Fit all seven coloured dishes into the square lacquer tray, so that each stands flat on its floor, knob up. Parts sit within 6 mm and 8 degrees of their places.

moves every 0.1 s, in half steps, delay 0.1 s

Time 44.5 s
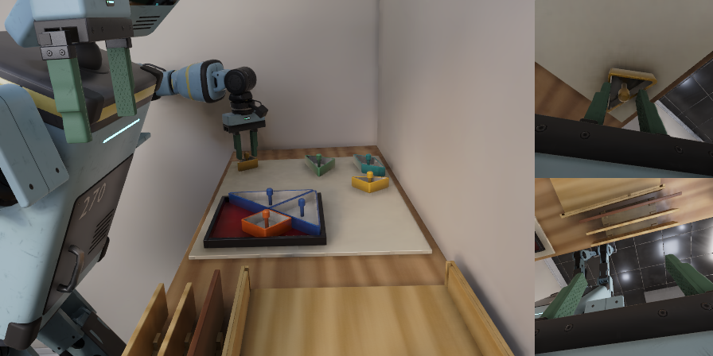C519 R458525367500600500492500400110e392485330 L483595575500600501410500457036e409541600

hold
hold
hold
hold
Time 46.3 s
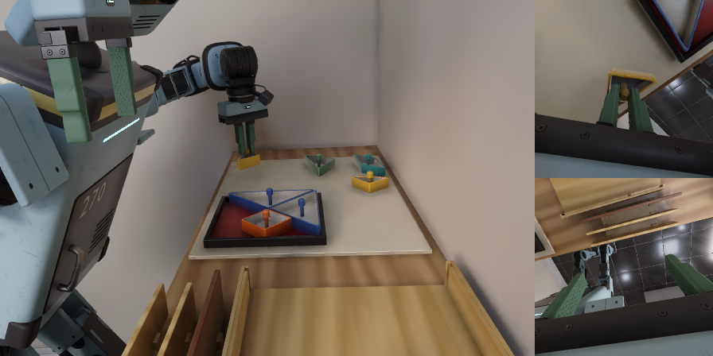C519 R458525367500600499492499400110e392485330 L485578524501600502414501449014e448537593

L509500370498494499500e625478412
L509500368498494499500
L508498372498494499500
L508500378497494501500
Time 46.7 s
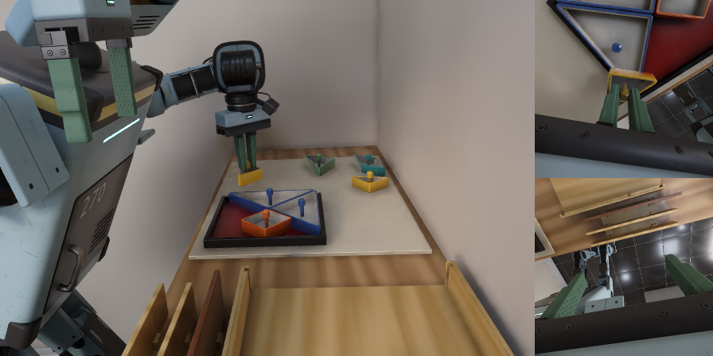C519 R458525367500600499492499400110e392485330 L486578492501600501417501444014e481532568

L508506401
L505512430500496500500e540496433
L502514463e519496462
L503512486
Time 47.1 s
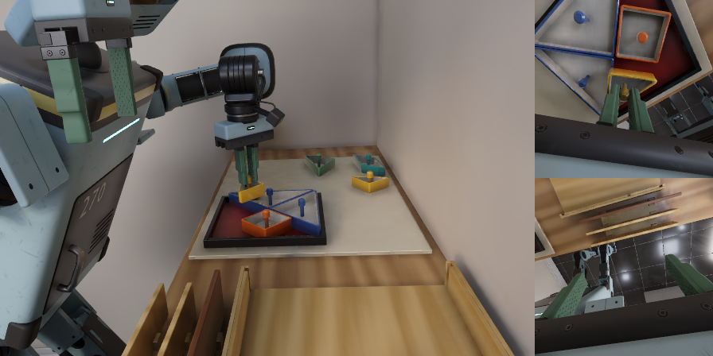C519 R458525367500600500492500400110e392485330 L487580475500600502419501441014e490531552

L501508498498500499500
hold
L500500500
hold
L500502500
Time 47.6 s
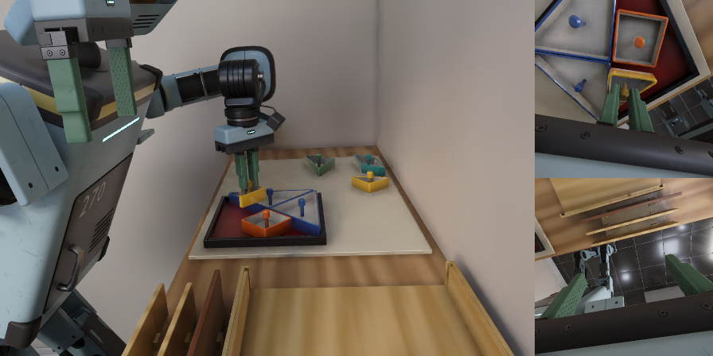C519 R458525367500600500492500400110e392485330 L487581475500600501419501441014e490532552

L502512501
L502526501
L500540500
L500546500
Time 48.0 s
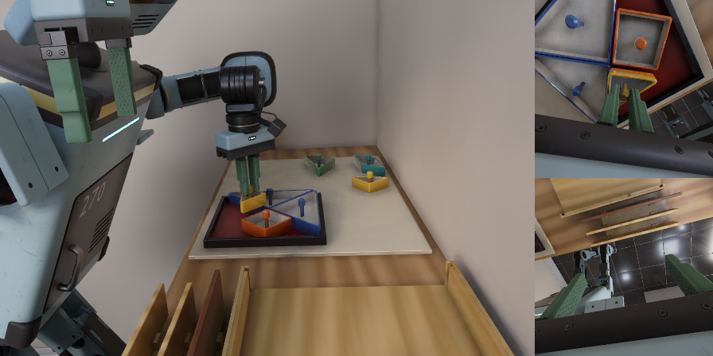C519 R458525367500600500492500400110e392485330 L487585475500600501419501441014e491534552

L500538500502500501500
L500524500
L501512498
hold
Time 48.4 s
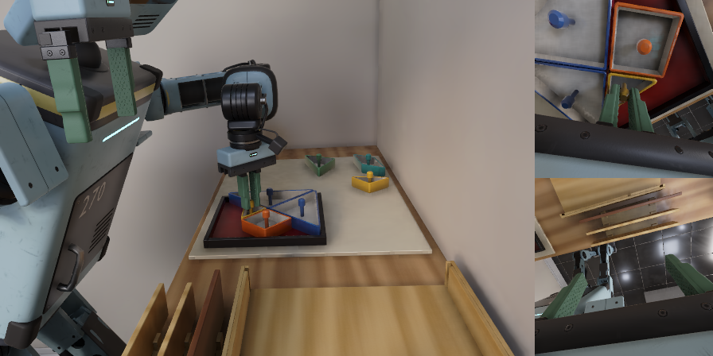C519 R458525367500600500492500400110e392485330 L487593475500600502419501441014e491539552

hold
L500500500
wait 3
L500500500500500500522
hold
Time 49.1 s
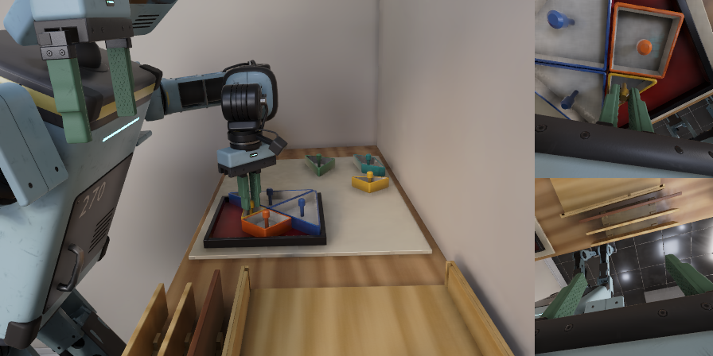C519 R458525367500600500492500400110e392485330 L487593475500600502419501441015e491539552

hold
hold
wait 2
L502486501
L504472506500498500500
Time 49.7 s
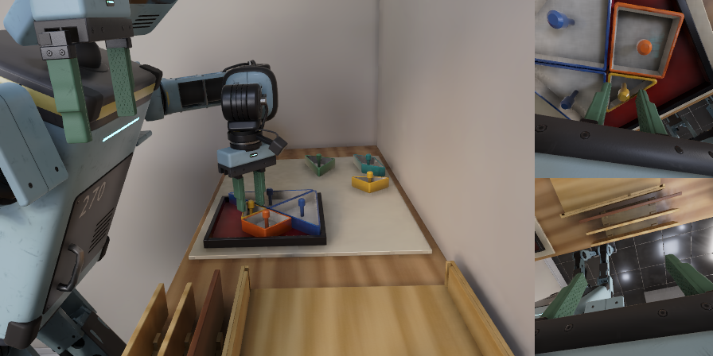C519 R458525367500600500492500400110e392485330 L487593475500600502419501441036e491539552

L519466519500494500500
L538466538500488500500
L559478562500482500500
L577494579500476500500
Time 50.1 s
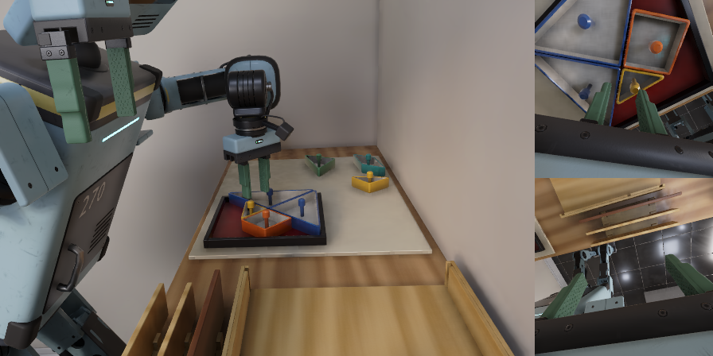C519 R458525367500600500492500400110e392485330 L492586479500600502422501437036e489536556

L584500588500472500500
L587500591500472500500e462498550
L588500589500472500500
L588500589501472498500
